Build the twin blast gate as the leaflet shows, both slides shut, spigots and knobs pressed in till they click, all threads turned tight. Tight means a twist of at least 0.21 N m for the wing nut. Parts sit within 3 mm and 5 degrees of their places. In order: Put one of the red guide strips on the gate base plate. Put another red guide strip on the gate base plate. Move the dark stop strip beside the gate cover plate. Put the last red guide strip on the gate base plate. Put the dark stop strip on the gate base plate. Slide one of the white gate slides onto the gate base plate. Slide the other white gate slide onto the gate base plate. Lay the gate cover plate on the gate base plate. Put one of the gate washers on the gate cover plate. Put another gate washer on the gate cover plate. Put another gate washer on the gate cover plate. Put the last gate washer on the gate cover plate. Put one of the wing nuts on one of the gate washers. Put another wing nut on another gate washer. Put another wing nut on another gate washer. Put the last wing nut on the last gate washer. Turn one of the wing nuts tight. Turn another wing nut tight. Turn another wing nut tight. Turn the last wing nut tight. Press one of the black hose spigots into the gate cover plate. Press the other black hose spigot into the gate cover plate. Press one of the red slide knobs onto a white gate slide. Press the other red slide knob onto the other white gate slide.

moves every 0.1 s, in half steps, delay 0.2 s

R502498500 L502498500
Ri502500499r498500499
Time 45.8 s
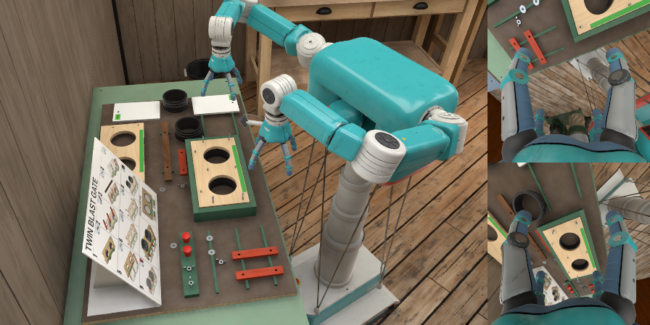C541 R486713589500600501554500416126t500427623i572500623m500572623r428500623e503672658 L525709494500600500445500584126t500573623i573500623m500427623r427500623e578666446

Ri509500496r491500496
Ri512500494r488500494
Ri520500488r480500488
hold
Ri512500491r488500491
hold
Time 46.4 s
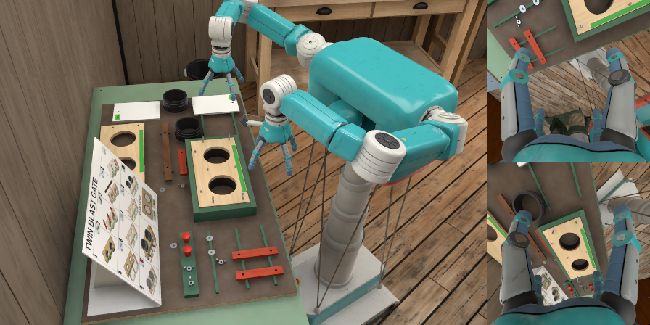C541 R486713589500600501554500416126t500427623i584500618m500572623r416500618e502673658 L525709493501600500445500584126t500573623i573500623m500427623r427500623e578666446

hold
hold
hold
R498498500498500502500
R492500496496502504500
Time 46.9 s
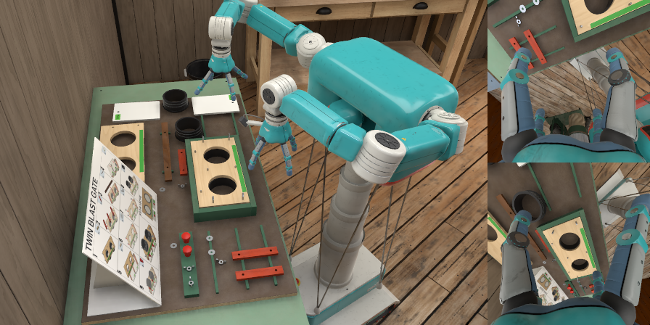C541 R486713589500600501554500416126t500427623i596500609m500572623r404500609e502673658 L525709493501600500445500584126t500573623i573500623m500427623r427500623e578666446

R488500490494504508500
R482502486490506510500
R476504482486506514500
R472502478484506518500e506496506
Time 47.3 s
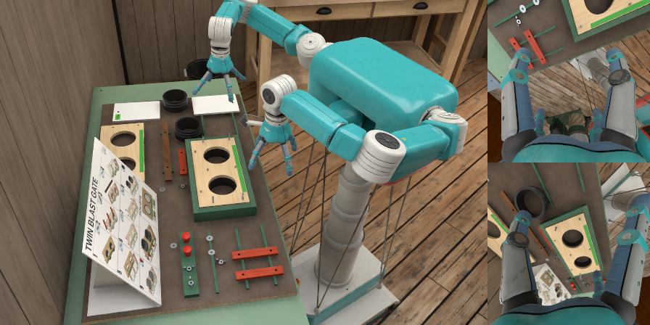C541 R484714587496600497553500415126t500427623i596500609m500572623r404500609e503673658 L525709493501600500445500584126t500573623i573500623m500427623r427500623e578666446

R466500475482506520500e506494504
R460498471480506522500e506496506
R456496469476506524500e508496508
R454490467474504526500e508496508
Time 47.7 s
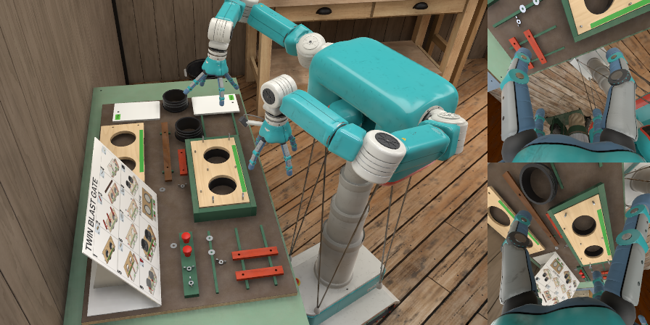C541 R477715582483597485549495413126t500427623i596500609m500572623r404500609e503672659 L525709493500600500445500584126t500573623i573500623m500427623r427500623e578666446

R455486465472502530500e508498508 L502496502
R455482461470500532500e508498508
R455474459467496534500e510496510
R459468459467494534500e510494510
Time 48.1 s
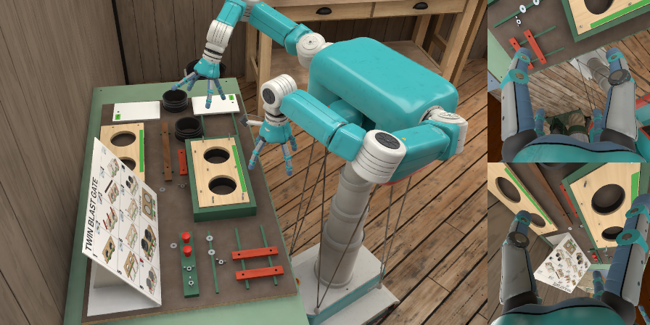C541 R466713574464587467548487413126t500427623i596500609m500572623r404500609e505672660 L525709493500600500445500584126t500573623i573500623m500427623r427500623e578666446

R467462459465490533500
R477456458465484535500
R489454460465478535500
R503454460467472534500e512494508
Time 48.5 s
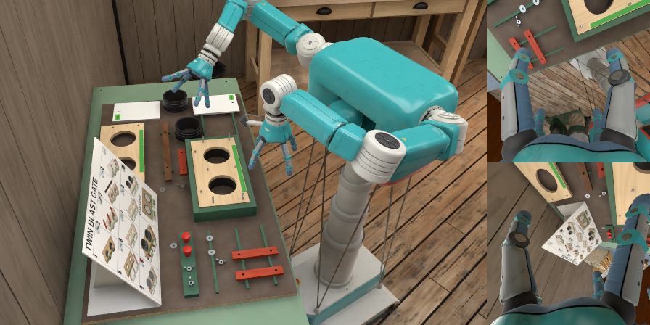C541 R457706564448566446557480421126t500427623i596500609m500572623r404500609e506671661 L525709494501600500445500584126t500573623i573500623m500427623r427500623e578666446

R519456460470466532500e512492508
R535458463472462532500e512492508
R551464467474456528500
R568470473478450526500
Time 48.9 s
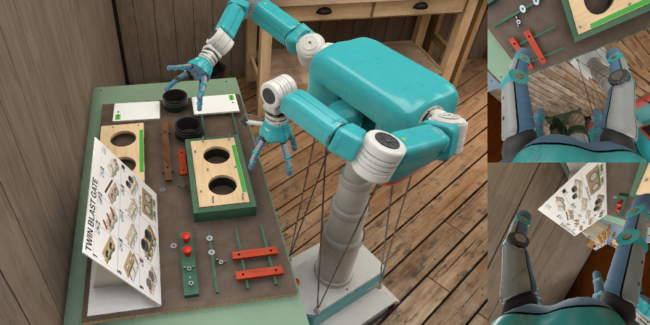C541 R458696554450537422578480441126t500427623i596500609m500572623r404500609e509670663 L525709494501600500445500584126t500573623i573500623m500427623r427500623e578666446

R582476477482444524500
R598482477484438520500e502500502
R608486482488432518500e494512498
R610500490496432514500e488518496
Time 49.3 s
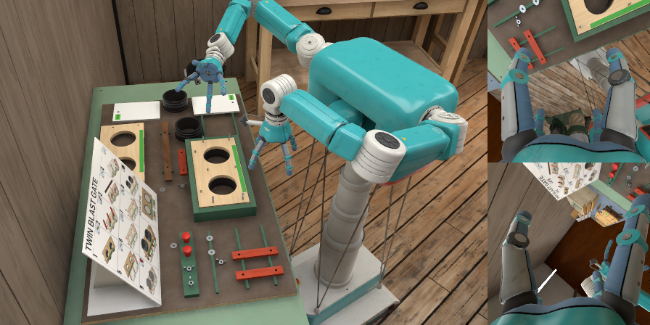C541 R474690548479516404597489477126t500427623i596500609m500572623r404500609e511669665 L525709494501600500445501584126t500573623i573500623m500427623r427500623e578666446

R606508498502434514500e482520490
R598520509510436514500e480524488
R584534521520442514500e480528488
R566548533528448514500e482528490
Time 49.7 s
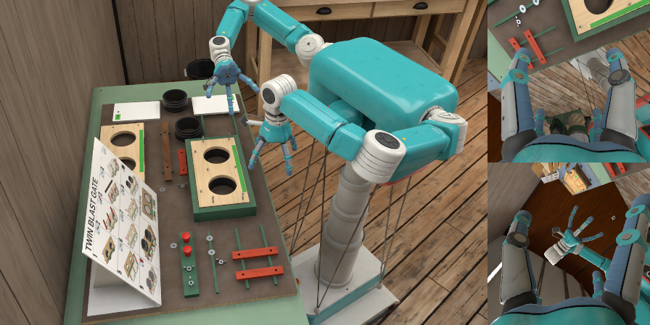C541 R498691546525515404597500526126t500427623i596500609m500572623r404500609e509672664 L525709494501600500445500584126t500573623i573500623m500427623r427500623e578666446

R549560541534454517500e482532490
R533566547538462519500e484528488
R515568552542470521500e488528492
R499568556544476525500e488528490
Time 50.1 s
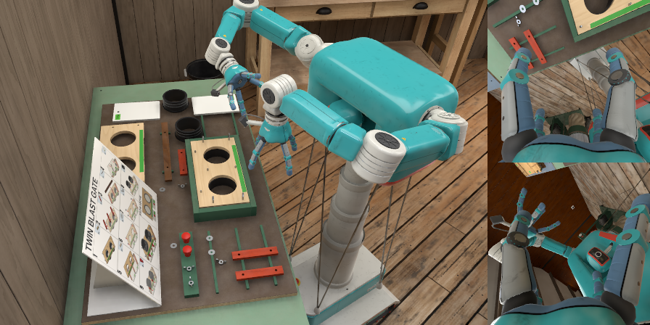C541 R512703553555537425581500559126t500427623i596500609m500572623r404500609e505678662 L525709494500600500445500584126t500573623i573500623m500427623r427500623e578666446

R485562556544480529500e488524490
R473550556539482535500e490522492
R465538555535482541500e492516492
R457520553531478544500e490508488
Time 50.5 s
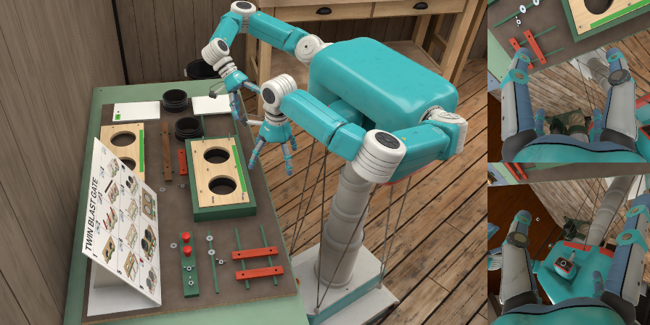C541 R511718566555568451570494571126t500427623i596500609m500572623r404500609e503684661 L525709494500600500445500584126t500573623i573500623m500427623r427500623e578666446

R453504549527476546500e490502488
R453490543523476544500e492494490
R455480539519476540500e492492488
R459476537519476536500e492496490
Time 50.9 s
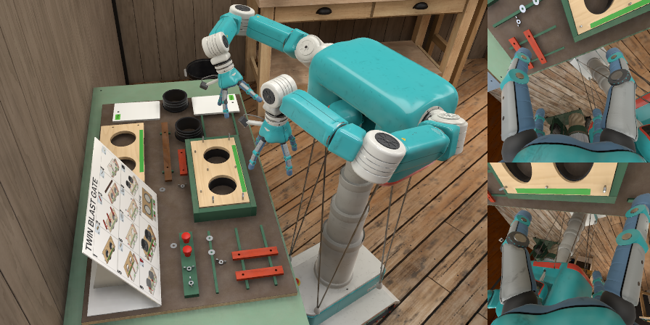C541 R501722577535591476559498580126t500427623i596500609m500572623r404500609e501686659 L525709494501600500445500584126t500573623i573500623m500427623r427500623e578666446

R464474531518480532500e494496494
R468472528516484528500e496492496
R474474524512488522500e496494492
R482478518510490516500
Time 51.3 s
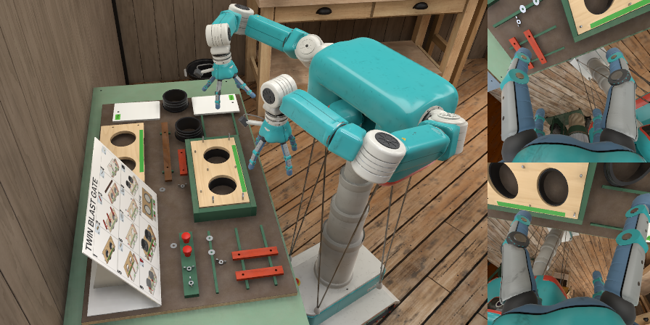C541 R491718585512599492546501589126t500427623i596500609m500572623r404500609e500684657 L525709494501600500445500584126t500573623i573500623m500427623r427500623e578666446

R486484514508494512500
R492486508506496508500
R498492504
R500496502500500502500
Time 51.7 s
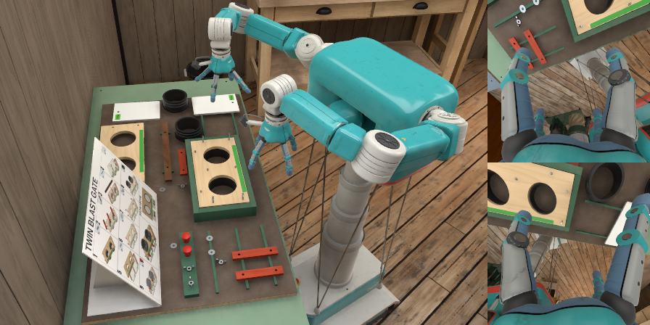C541 R486714589501600499540500592126t500427623i596500609m500572623r404500609e500683656 L525709494501600500445500584126t500573623i573500623m500427623r427500623e578666446

hold
hold
hold
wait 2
R504496502
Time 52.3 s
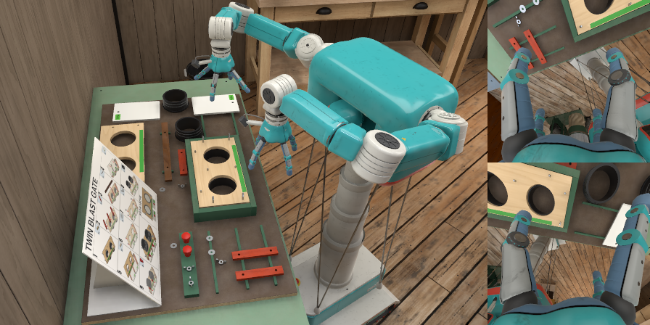C541 R486714589500600500540500592126t500427623i596500609m500572623r404500609e500682656 L525709494501600500445500584126t500573623i573500623m500427623r427500623e578666446

hold
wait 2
B500500502
B498500510
B496500522
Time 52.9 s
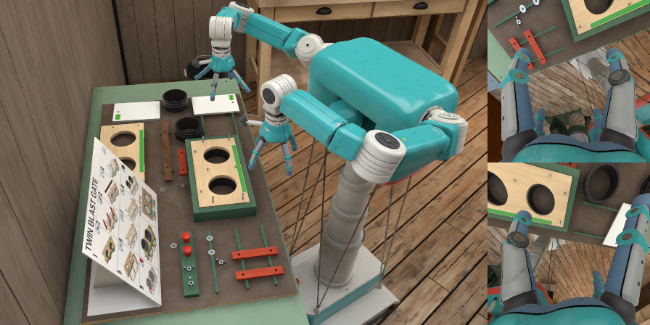C541 R486713589500600500540500592126t500427623i596500609m500572623r404500609e500682656 L525709494501600500445500584126t500573623i573500623m500427623r427500623e578666446

R504496500 B494500534
L504496500 B492501544
B490502553
R500498498 B488503563
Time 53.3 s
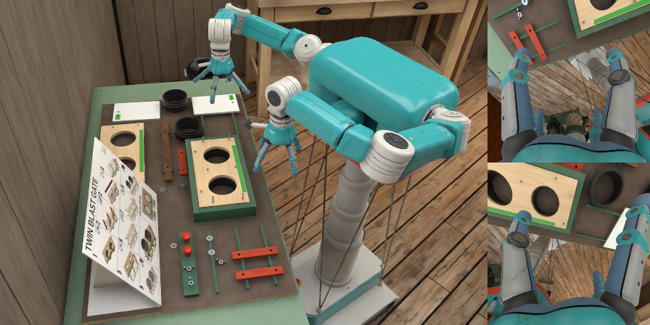C541 R486713584500600500535500594126t500427623i596500609m500572623r404500609e495682652 L529709491501600500441501581126t500573623i573500623m500427623r427500623e585666446

R500498498 L502498500 B487505572
R500498500500498500500 B487506580
L502498500 B486508589
R500498498 B485510595
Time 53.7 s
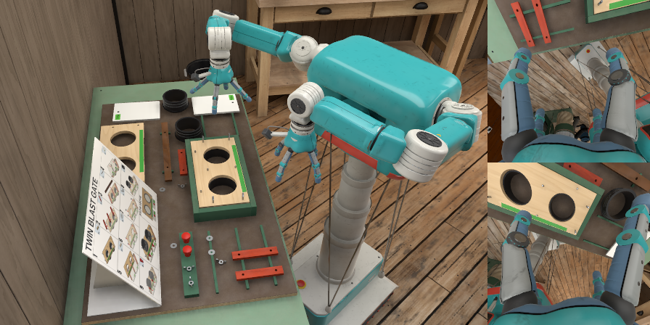C541 R486713569500600500521500598126t500427623i596500609m500572623r404500609e485682638 L543709484501600500430501571126t500573623i573500623m500427623r427500623e604666448

L502498500 B485511602
R502498500 B486513604
B487515603
B487517600
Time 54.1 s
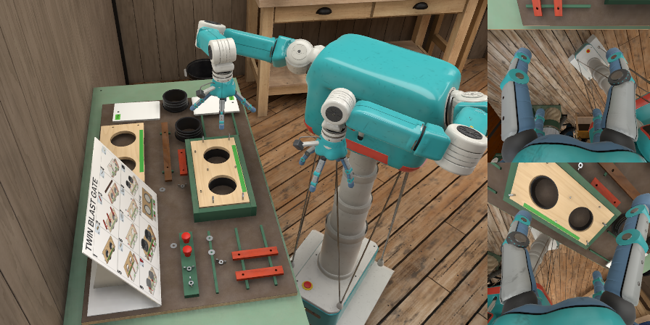C541 R489713550500600500500500600126t500427623i596500609m500572623r404500609e474683616 L562709477501600500417501555126t500573623i573500623m500427623r427500623e630666454

B488520591
B489522580
B490524572
B491526562
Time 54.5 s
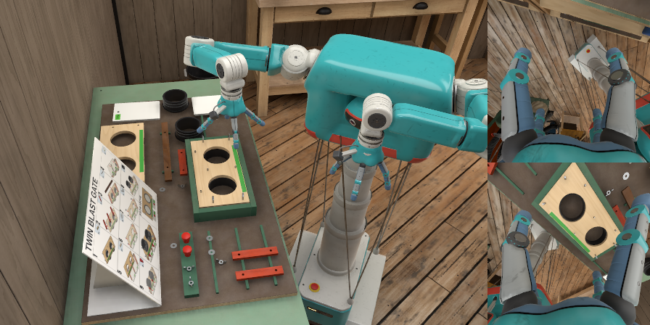C541 R496713527500600500478500598126t500427623i596500609m500572623r404500609e467683589 L584709473500600500407500536126t500573623i573500623m500427623r427500623e654666465

R500498502 B493528548
L498498502 B495529534
B496531516
R498498502500502500500
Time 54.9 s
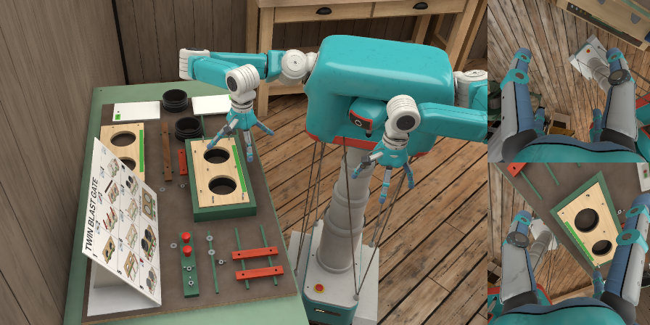C541 R503713513500600500464500593126t500427623i596500609m500572623r404500609e466683570 L598709472501600500402500522126t500573623i573500623m500427623r427500623e669666475

R498496508 L498496506
hold
L500496502
hold
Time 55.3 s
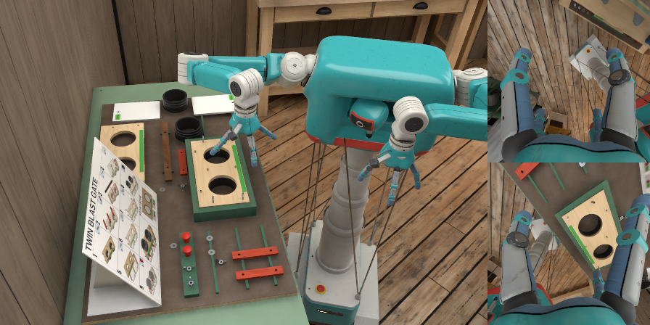C541 R505713510500600500462500592126t500427623i596500609m500572623r404500609e465682566 L600709471501600500402500519126t500573623i573500623m500427623r427500623e672666477

hold
hold
R506492482500502500500t500504500m500496500e504500476 B500500500
R509490458500506500500t500512500m500488500e509496456
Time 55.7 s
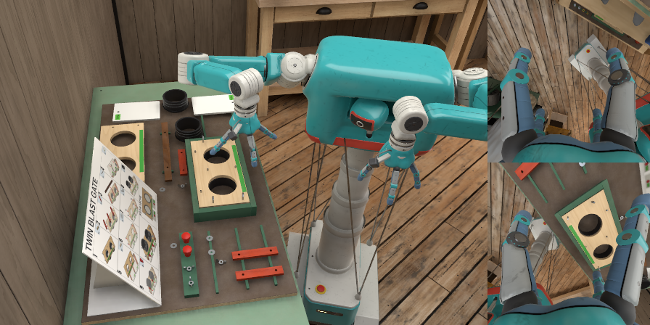C541 R505713509500600500462500592126t500427623i596500609m500572623r404500609e465682566 L600709471501600500402501519126t500573623i573500623m500427623r427500623e671666477

R511496434500510500500t500512500e515490440
R517500420500510502500t500510500m500490500e521486428 L504498502
R523508412498512502500t500507500m500490500e529486418
R521520404498514500500t500505500m500489500e533504416
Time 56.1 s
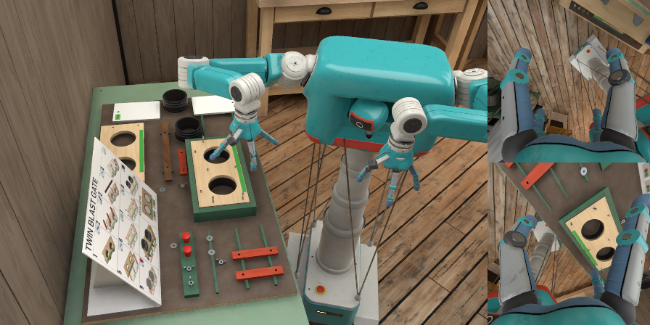C541 R506713500500600501466499594112t500437624i596500609m500563624r404500609e467681557 L600709470501600500402501519126t500573623i573500623m500427623r427500623e671666476

R517538404498514500500t500505500m500489500e533522424
R515554412500512500500t500506500m500489500e533532434
R513570430498510502500t500507500m500489500 L498498504
R513580442498510502500t500508500m500489500
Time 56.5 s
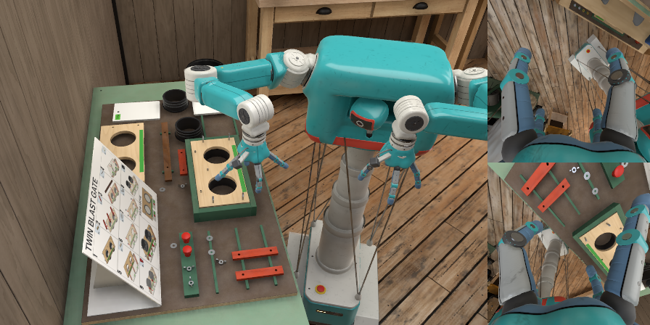C541 R510717481500600500475500597093t500445624i596500609m500551624r404500609e474682540 L600709471500600500402500519126t500573623i573500623m500427623r427500623e672666477

R509592454498508500500t500508500m500488500
R507596462498506500500t500507500m500488500
R506598476t500507500m500487500
R504592486t500512499m500494499
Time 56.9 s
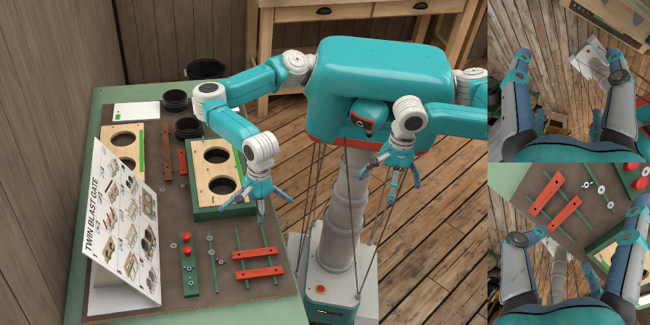C541 R513735467500600500482500598071t500454624i596500609m500539624r404500609e480691530 L600709471501600500402500519126t500573623i573500623m500427623r427500623e671666477

R502582492t500512499m500494499
R502570496500502500500t500513500
R502558498t500503499m500493498
R500546500t500515494i498500501m500474489r502500501
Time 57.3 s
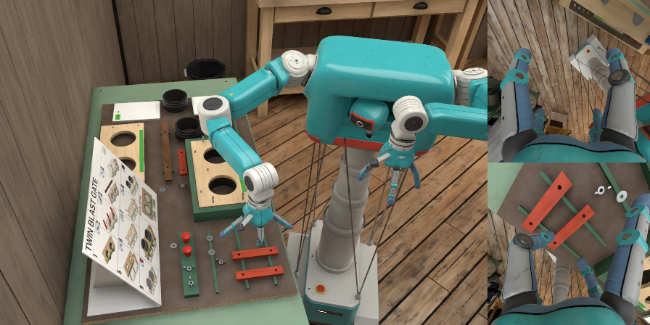C541 R514755462500600500483500599049t500466623i596500609m500528623r404500609e483700528 L600709471501600500402500519126t500573623i573500623m500427623r427500623e671666477

R500530502498500500500t500503499i500500499m500497499r500500499
R500518504t500515495i499500501m500485493r501500501
R502506502t500496503i503500497m500513505r497500497
Rt500496503i503500497r497500497
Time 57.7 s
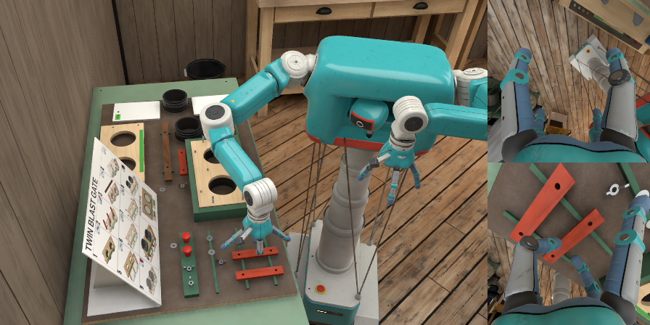C541 R514766462500600500484500599021t500478620i593500611m500512618r407500611e485706527 L600709471501600500402500519126t500573623i573500623m500427623r427500623e671666477

Ri503500497r497500497
Ri502500498r498500498
Ri502500498r498500498
R500498502
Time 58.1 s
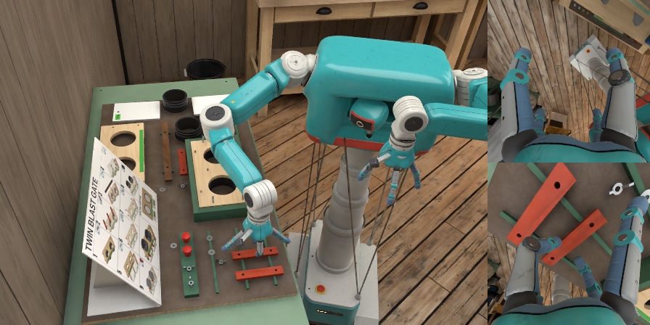C541 R514767462500600500484500599034t500476623i593500611m500523622r407500611e485706527 L600709471501600500402500519126t500573623i573500623m500427623r427500623e671666477

R498502502i502500498r498500498
R498508504i502500498r496500496
R498514504i502500498
R500518504
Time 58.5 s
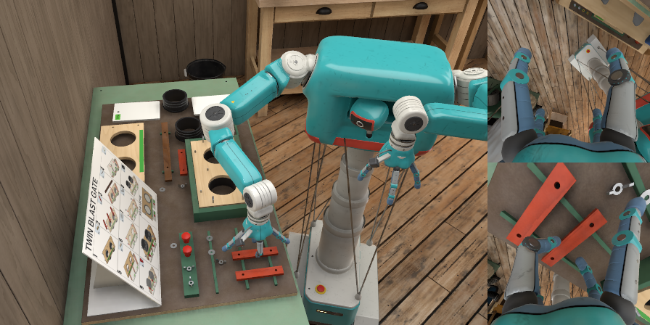C541 R514767462500600500484500599037t500475623i592500612m500525623r408500612e485706528 L600709471501600500402500519126t500573623i573500623m500427623r427500623e671666477

R500516502
R500514502
R500512502
R500508502
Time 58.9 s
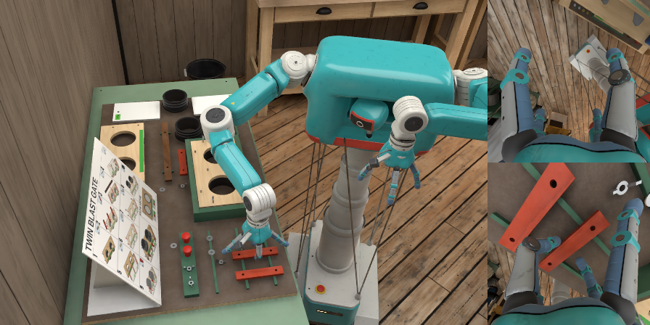C541 R514771462500600500484500599037t500475623i590500614m500525623r408500612e485708528 L600709471501600500402500519126t500573623i573500623m500427623r427500623e671666477

R500504502
hold
hold
hold
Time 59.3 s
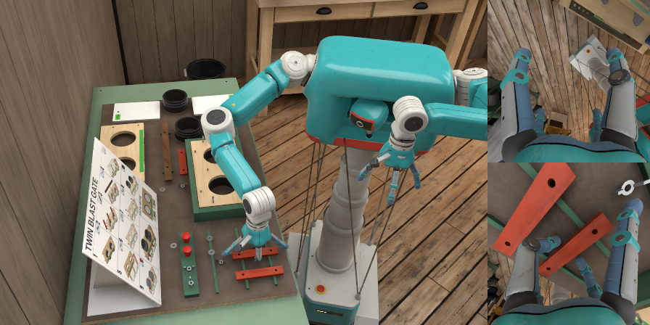C541 R513774462500600500484500599037t500475623i590500614m500525623r408500612e486709528 L600709471501600500402500519126t500573623i573500623m500427623r427500623e671666477

Rt500505500i506500495m500496501
hold
Rt500505500m500495500
Rt500505500i503500497m500494500
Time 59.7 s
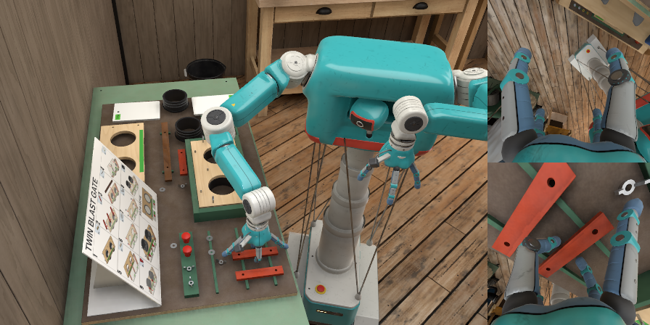C541 R513774462500600500484500599036t500476623i591500613m500525623r408500612e486709528 L600709471501600500402500519126t500573623i573500623m500427623r427500623e671666477

Rt500505500m500494500
Rt500506500m500494500
Rt500502499m500497499
Rt500505497i501500499m500492496r497500498
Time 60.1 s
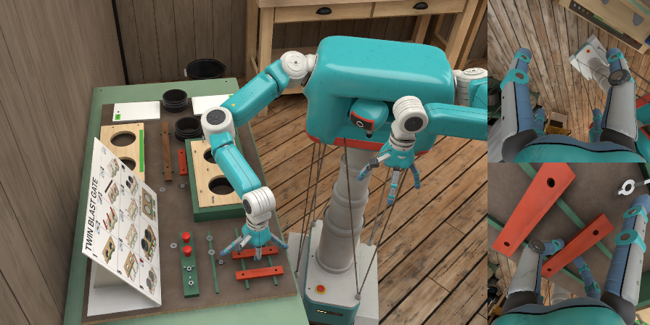C541 R513774462500600500484500599024t500482624i594500610m500519624r408500612e486709528 L600709471501600500402500519126t500573623i573500623m500427623r427500623e671666477

Rt500507496i498500501m500489494r501500500
Ri496500503r503500503
Rt500508497i496500503r505500504
Ri497500502m500490496r505500504
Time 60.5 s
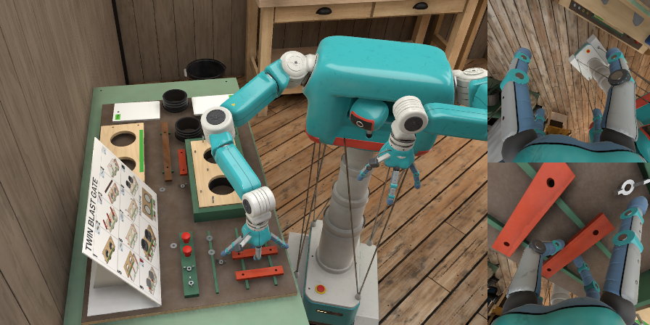C541 R513774462500600500484500599022t500483623i592500612m500518623r407500612e486709528 L600709471501600500402500519126t500573623i573500623m500427623r427500623e671666477

Rr506500504
hold
hold
R502480502i502500498m500489495r504500502
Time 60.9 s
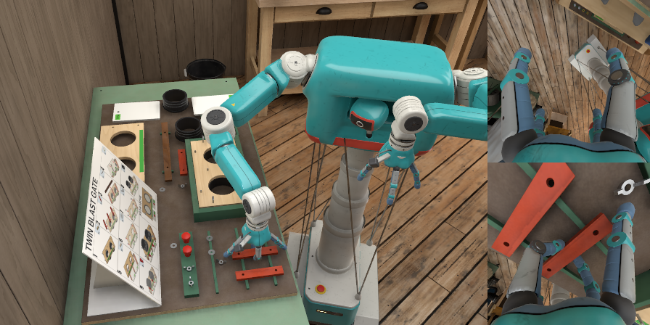C541 R513774462500600500484500599022t500483623i584500618m500518623r413500616e486709528 L600709471501600500402500519126t500573623i573500623m500427623r427500623e671666477

R500460504
R496440514r504500502
R492430532r504500502
R481432558
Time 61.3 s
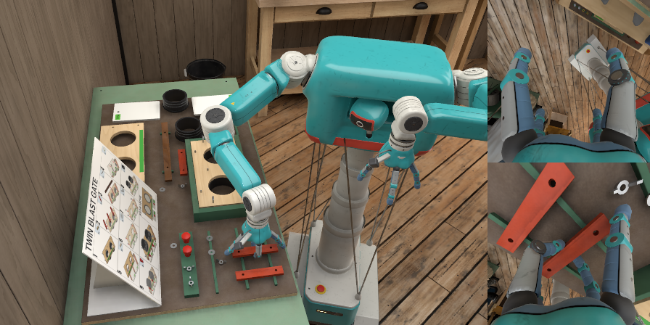C541 R513770463500600500484500599022t500483623i582500619m500518623r418500619e485708528 L600709471501600500402500519126t500573623i573500623m500427623r427500623e671666477

R473442582
R469454598
R466464603
R466474605500500498500
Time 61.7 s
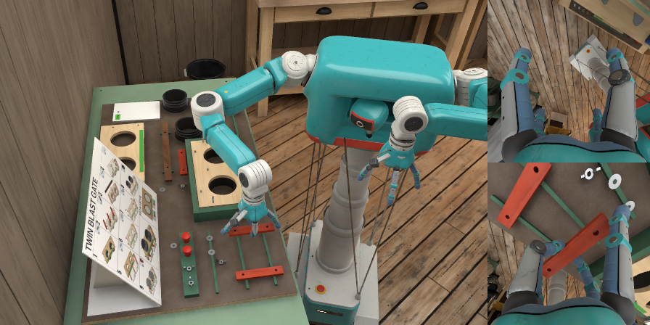C541 R510757474500600499484500599022t500483623i582500620m500518623r421500620e476700538 L600709471501600500402500519126t500573623i573500623m500427623r427500623e671666477

R466482607
R466488607
R466490609
R466496607
